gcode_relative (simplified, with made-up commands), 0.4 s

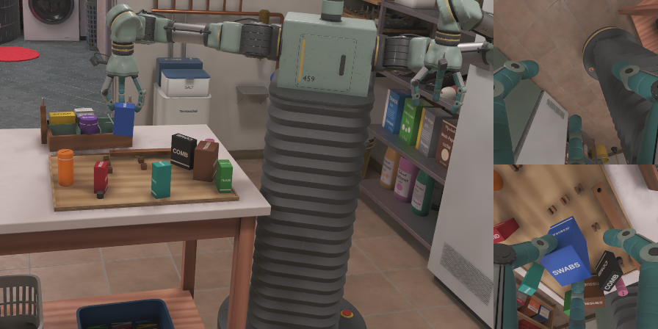R 279 -563 1079, 0 0 -100, -76 65 0, 64, tips 0 -32 146, 38 22 147, -37 25 148. L 368 286 1214, 0 0 -100, 34 -94 0, 92, tips 0 53 146, 47 -27 147, -46 -27 147. Base. Camera 2045 -20 1648, -93 -9 -37, -13 99 8

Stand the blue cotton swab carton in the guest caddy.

T1 G91 G1 X-39.1 Y-7.8 Z0.7 A0.1 B0.0 C-16.1 S49.6
T2 G91 G1 X0.0 Y0.0 Z0.0 A0.0 B0.0 C0.0 S91.6
